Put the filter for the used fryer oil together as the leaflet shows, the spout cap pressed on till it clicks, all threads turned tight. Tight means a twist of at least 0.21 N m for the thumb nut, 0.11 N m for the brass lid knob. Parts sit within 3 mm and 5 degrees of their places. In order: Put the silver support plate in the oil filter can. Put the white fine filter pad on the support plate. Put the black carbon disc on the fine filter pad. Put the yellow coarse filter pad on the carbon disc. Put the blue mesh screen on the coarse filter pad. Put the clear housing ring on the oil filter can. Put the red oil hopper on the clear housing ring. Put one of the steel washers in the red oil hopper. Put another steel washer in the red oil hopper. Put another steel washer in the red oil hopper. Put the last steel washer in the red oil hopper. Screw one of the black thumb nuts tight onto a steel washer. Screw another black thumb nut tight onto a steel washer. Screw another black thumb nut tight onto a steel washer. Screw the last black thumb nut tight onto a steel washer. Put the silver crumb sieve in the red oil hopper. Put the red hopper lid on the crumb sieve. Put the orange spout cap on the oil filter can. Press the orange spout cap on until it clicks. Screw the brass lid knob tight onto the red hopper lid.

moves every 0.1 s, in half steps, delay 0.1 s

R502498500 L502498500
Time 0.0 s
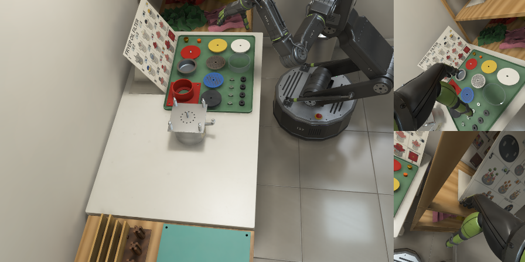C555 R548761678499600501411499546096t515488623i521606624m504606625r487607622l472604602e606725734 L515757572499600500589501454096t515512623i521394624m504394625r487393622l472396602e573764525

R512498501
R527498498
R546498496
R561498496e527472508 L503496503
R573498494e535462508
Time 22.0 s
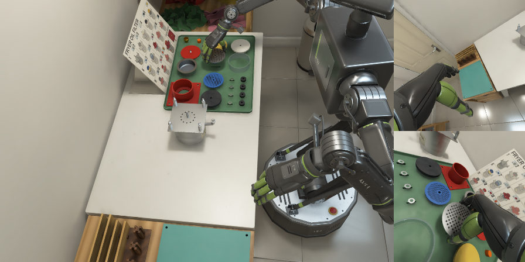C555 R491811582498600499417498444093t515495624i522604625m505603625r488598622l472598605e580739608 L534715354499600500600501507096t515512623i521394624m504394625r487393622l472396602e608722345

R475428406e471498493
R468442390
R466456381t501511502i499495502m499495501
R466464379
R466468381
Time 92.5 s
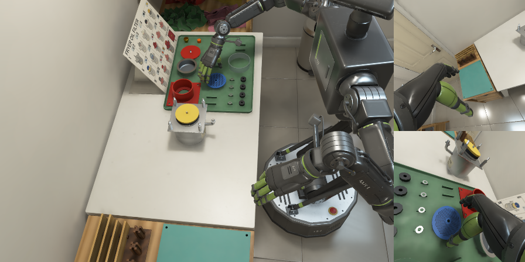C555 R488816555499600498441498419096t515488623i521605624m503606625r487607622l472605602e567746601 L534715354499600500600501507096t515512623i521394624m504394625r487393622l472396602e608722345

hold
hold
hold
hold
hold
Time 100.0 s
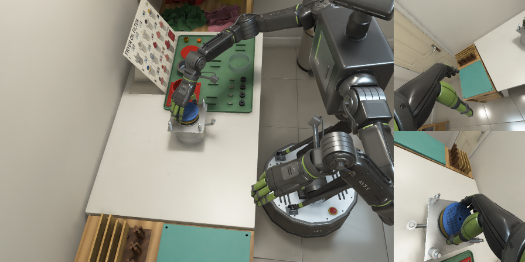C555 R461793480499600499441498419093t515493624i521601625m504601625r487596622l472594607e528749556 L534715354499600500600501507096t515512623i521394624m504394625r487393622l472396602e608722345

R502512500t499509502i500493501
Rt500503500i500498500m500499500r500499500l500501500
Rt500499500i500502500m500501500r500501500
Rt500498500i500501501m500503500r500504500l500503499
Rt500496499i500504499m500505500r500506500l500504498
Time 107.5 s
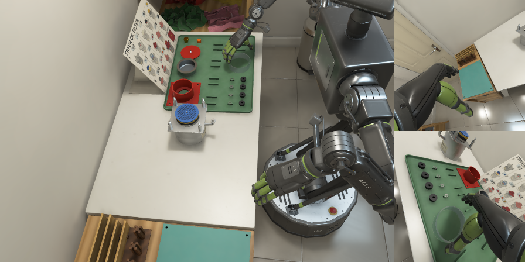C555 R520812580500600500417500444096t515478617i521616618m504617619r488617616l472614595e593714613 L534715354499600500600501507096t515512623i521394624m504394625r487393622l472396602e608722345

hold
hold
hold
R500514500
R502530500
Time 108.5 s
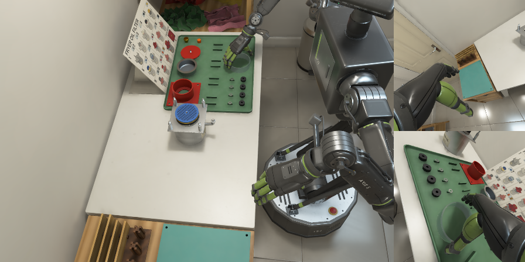C555 R520823580500600500417500444096t515478617i521616618m504617619r488617616l472614595e589721612 L534715354499600500600501507096t515512623i521394624m504394625r487393622l472396602e608722345

hold
hold
Rt500504503i500495503m500496503r500494503l500495504
hold
Ri500495503m500496503r500495503
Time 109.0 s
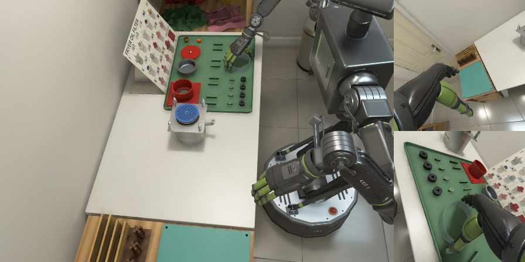C555 R520825580500600500417500444096t515479619i521614619m504615620r488614617l472611597e588722612 L534715354499600500600501507096t515512623i521394624m504394625r487393622l472396602e608722345

Rt500502501i500495503m500495503r500496503l500492505
Rt500506503i500496503m500495503r500496502
Ri500495503m500495503r499495502
Rt500506503i500499501m500495502r499495501l500499501
Rt500501500i500498500m500495501
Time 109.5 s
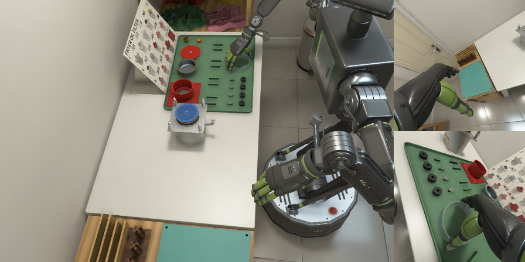C555 R520824580500600500417500444096t515483621i521611622m504608625r488607621l472602603e588722612 L534715354499600500600501507096t515512623i521394624m504394625r487393622l472396602e608722345

Rt500502500i500497501m500499500r500495500l500499501
Rt500509503i500493503m500499500l500498501
Rt501514505i500493503
Rm500499500
Rt500512504r500498501
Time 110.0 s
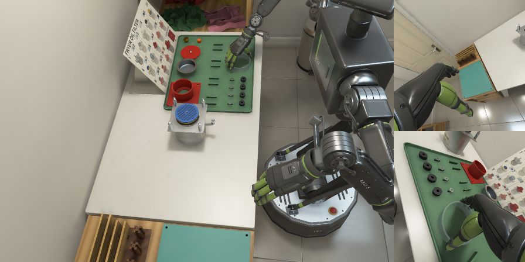C555 R520824580500600500417500444096t515483621i521609623m504606625r487602621l472601604e588722612 L534715354499600500600501507096t515512623i521394624m504394625r487393622l472396602e608722345

hold
R500502502
hold
R500500502
R500486500
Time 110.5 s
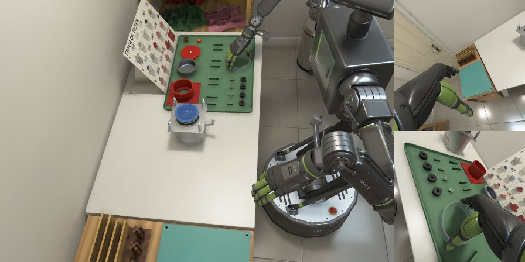C555 R520824580500600500417500444096t515483621i522609623m504606625r487603622l472601604e589722612 L534715354499600500600501507096t515512623i521394624m504394625r487393622l472396602e608722345

R500466500
R497440497500502500500i499495502r501499500
R493420488500504500500
R484408470500506500500
R472404451500508500500
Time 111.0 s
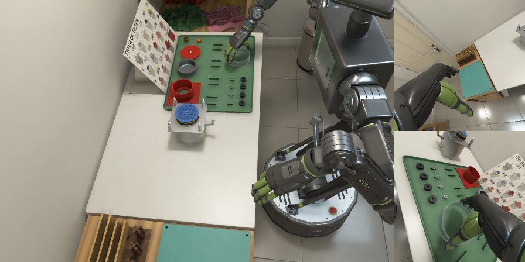C555 R519810578500600500416500446096t515483621i522609623m504607625r487603621l472601604e592715613 L534715354499600500600501507096t515512623i521394624m504394625r487393622l472396602e608722345

R459412431500510500500
R448426414500512500500
R441442402500512500500
R437456399500510500500
R436466397498510500500e407586474
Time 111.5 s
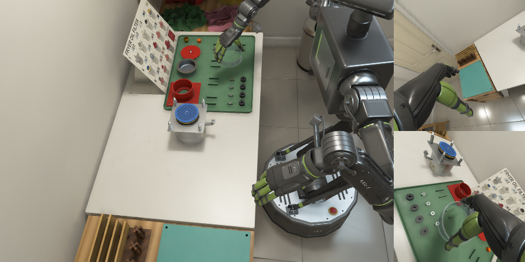C555 R506790556500600500411500454096t515483621i522609623m504607625r487603621l472601604e588719612 L534715354499600500600501507096t515512623i521394624m504394625r487393622l472396602e608722345

R436474395498510500500t499512504i499496502m501497501r501497501
R437476393500510502500
R437480391500510502500
R437478393500508500500
R437478391500508500500r500499500
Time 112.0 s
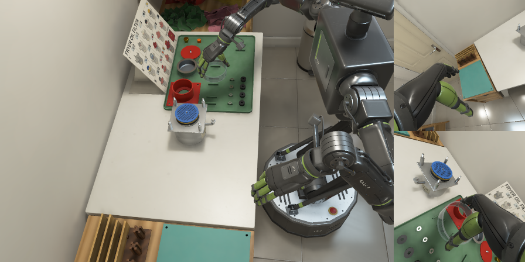C555 R488783526500600499407500463096t515483621i522609623m504607625r488603622l472601604e560741600 L534715354499600500600501507096t515512623i521394624m504394625r487393622l472396602e608722345

R439478393500510502500
R439478393500510502500e411510395
R437478391500510502500e419498391
R439482393500508502500
R443490401500508500500
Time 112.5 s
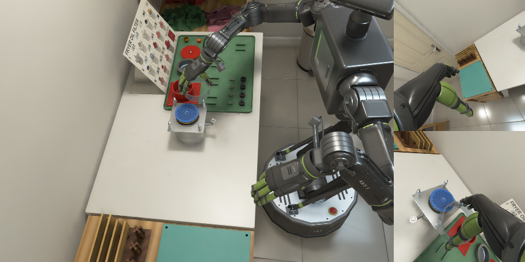C555 R470777496500600500404500471096t515483621i522609623m504607625r487604621l472601604e534746572 L534715354499600500600501507096t515512623i521394624m504394625r487393622l472396602e608722345

R448500414500508500500
R466520443500506502500m500497500r501497501
R482536469
R496530493
R502514500
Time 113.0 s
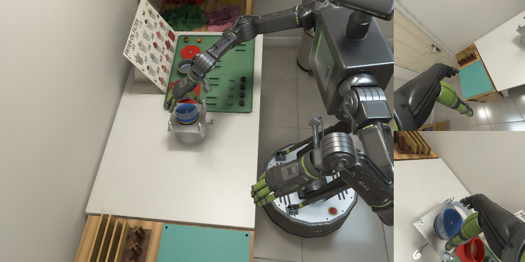C555 R460782479501600500403501476096t515483621i522609623m504606625r487603622l472601604e525747550 L534715354499600500600501507096t515512623i521394624m504394625r487393622l472396602e608722345

R501504504r501499500
R501502502
hold
hold
hold
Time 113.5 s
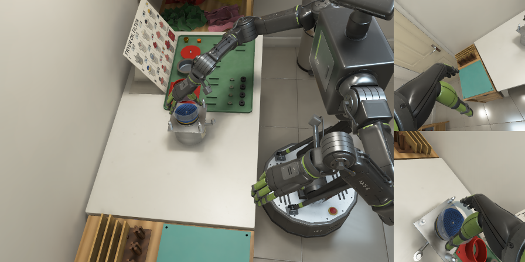C555 R460783479500600500403500476096t515483621i522609623m504607625r488604622l472601604e526748550 L534715354499600500600501507096t515512623i521394624m504394625r487393622l472396602e608722345

hold
hold
hold
R503498505
hold
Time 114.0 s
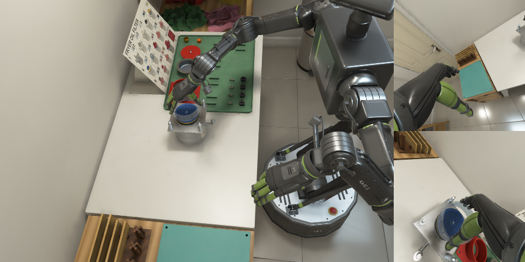C555 R460783479500600500403500476096t515483621i522609623m504607625r488604622l472601604e526748550 L534715354499600500600501507096t515512623i521394624m504394625r487393622l472396602e608722345

hold
hold
hold
hold
hold
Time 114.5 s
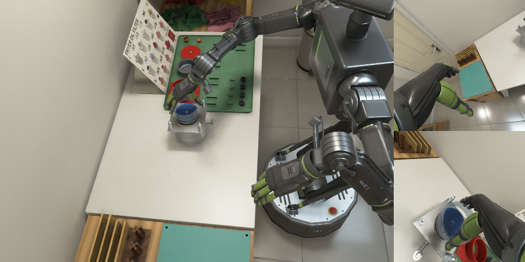C555 R460783479500600500403500476096t515483621i522609623m504607625r488604622l472601604e526748550 L534715354499600500600501507096t515512623i521394624m504394625r487393622l472396602e608722345

Rt501512504r500498501
hold
R501500502
R501510502496502499500
R503518503r500499500
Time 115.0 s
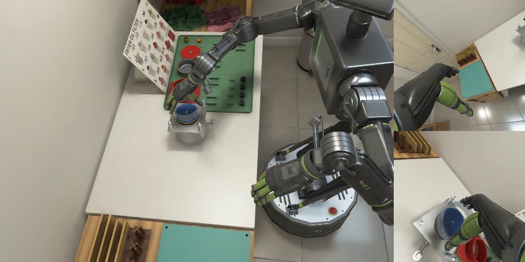C555 R460784479500600500403500476096t515483621i521609623m504606625r487603622l472601604e526748550 L534715354499600500600501507096t515512623i521394624m504394625r487393622l472396602e608722345

R503516503499500498500
R502512500
R502510500
R501508502
Rt499512504r501499500
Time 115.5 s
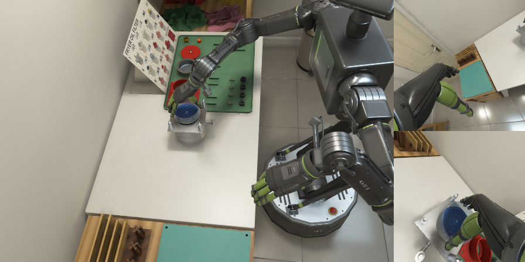C555 R461788479502600498403501476096t515483621i521609623m504606625r487604622l472601604e527750550 L534715354499600500600501507096t515512623i521394624m504394625r487393622l472396602e608722345

hold
R503498503
hold
R502502500
R502512500
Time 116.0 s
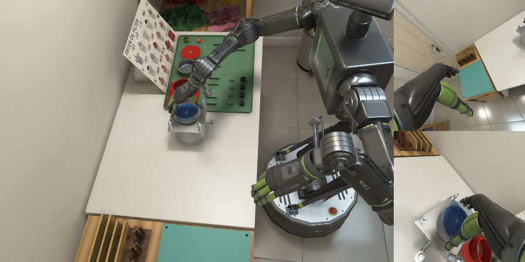C555 R461789479501600498403501477096t515483621i521609623m504607625r487604622l472601604e527751550 L534715354499600500600501507096t515512623i521394624m504394625r487393622l472396602e608722345

R501520502
R501522502
R501518502
R501514502
R501508502t499507502i500498501m500498500r500499500
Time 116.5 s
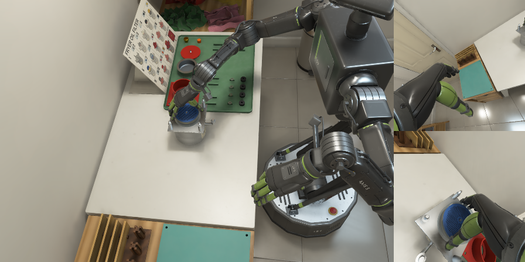C555 R460794479502600498403501476096t515483621i521609623m504607625r487604622l472601604e528753550 L534715354499600500600501507096t515512623i521394624m504394625r487393622l472396602e608722345

Rt500501500i500499500m500499500r500499500e498496501
Rt500498499i500502499m500502499r500502500l500502499
Rt500496498i500507497m500505498r500504499l500504497
Rt500492495i500509495m500509495r500511495l501507496
Ri500507495l500507495
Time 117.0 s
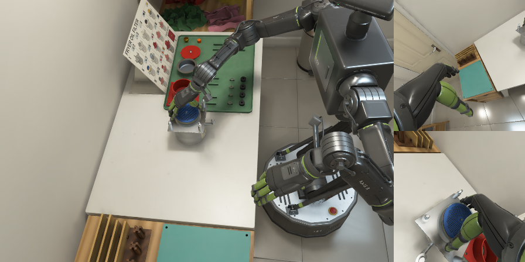C555 R460795479501600498403501476096t515480620i522612622m504610624r487606621l472603603e528753550 L534715354499600500600501507096t515512623i521394624m504394625r487393622l472396602e608722345

Rt499498498i500503497r500508496l500508495
Rt502502501i500502498m500502499
Rt501503501i500502497l500504497
Ri500503497
hold
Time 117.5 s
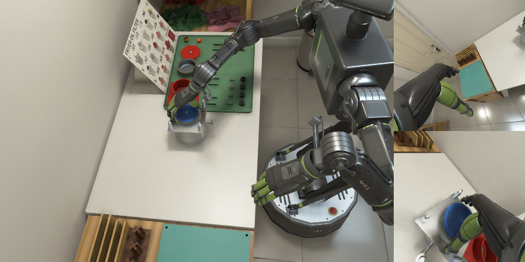C555 R460795479501600498403501476096t516478618i521614620m504616620r487616616l472613596e528753550 L534715354499600500600501507096t515512623i521394624m504394625r487393622l472396602e608722345

Ri500501499
hold
hold
R501482502
R503462505t499501500l500499501
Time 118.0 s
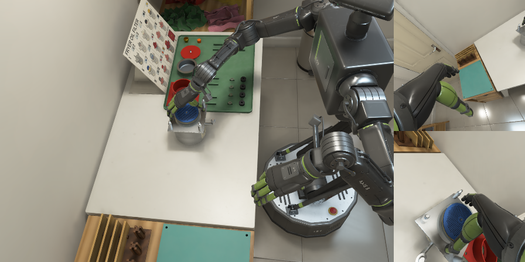C555 R460795479502600498403501476096t516478617i521616618m504616620r487616616l472613596e528753550 L534715354499600500600501507096t515512623i521394624m504394625r487393622l472396602e608722345

R501442513500498502500t500504502i500498501m500498500
R498438528499496504500t500501501i500499501m500499501
R492462568499494506500t500502501i500499500m500499500
R488496606499492506500t500499499
R486520624498490508500t500499499e540500591
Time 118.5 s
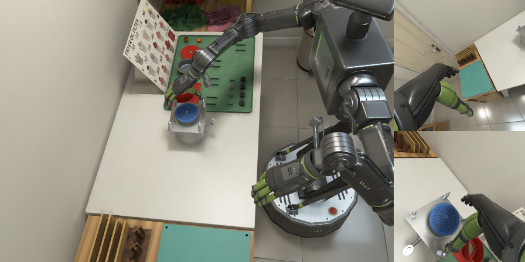C555 R459784489498600498404498473096t515481619i521614619m504615620r487616616l472612597e528749557 L534715354499600500600501507096t515512623i521394624m504394625r487393622l472396602e608722345

R485528626498490510500m500501500
R486532624498490510500
R487536620498490508500
R487544608498490508500
R489552594498492508500
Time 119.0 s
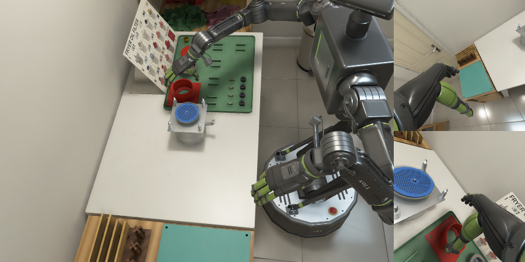C555 R454792522490599496407490464096t515479618i521614619m504615620r487616616l472612597e541749579 L534715354499600500600501507096t515512623i521394624m504394625r487393622l472396602e608722345

R493554566499494506500
R497548538499496504500
R500532516500496502500
R503514505500498502500
R502504499
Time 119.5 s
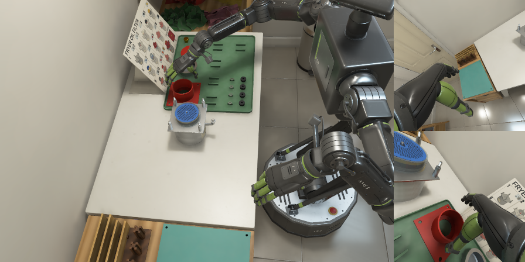C555 R452805535487599494410486459096t515479618i521614619m504616620r487616616l472612597e547752584 L534715354499600500600501507096t515512623i521394624m504394625r487393622l472396602e608722345

hold
hold
hold
hold
hold
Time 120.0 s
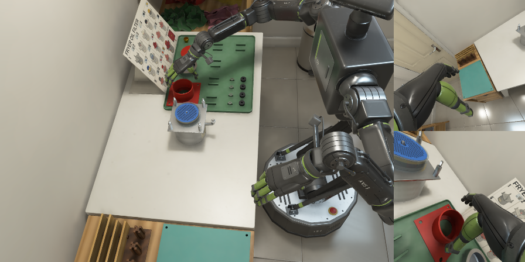C555 R452805535486599494410485459096t515479618i521614619m504616620r487616616l472612597e547752584 L534715354499600500600501507096t515512623i521394624m504394625r487393622l472396602e608722345

hold
R502498500
hold
hold
hold
